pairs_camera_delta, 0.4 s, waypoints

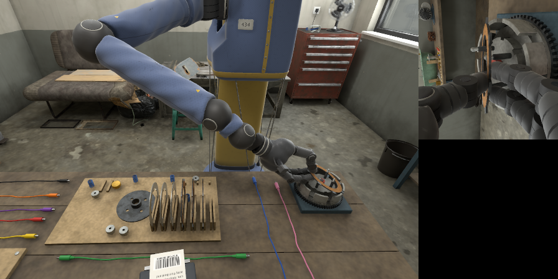R 318 100 689, 86 42 29, -51 70 49, 0, tips 0 -10 176, 15 9 177, -15 10 177. Base. Camera 579, 1 -82 -57

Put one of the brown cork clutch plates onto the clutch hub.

position x=+0 y=+10 z=+7 rotation rx=+0.0 ry=+0.1 rz=+0.0 thumb thumb_x=+0 thumb_y=+26 thumb_z=-15 index index_x=+0 index_y=-20 index_z=-11 middle middle_x=+0 middle_y=-20 middle_z=-10 | base forward=+0 left=+0 turn_left=+0.0
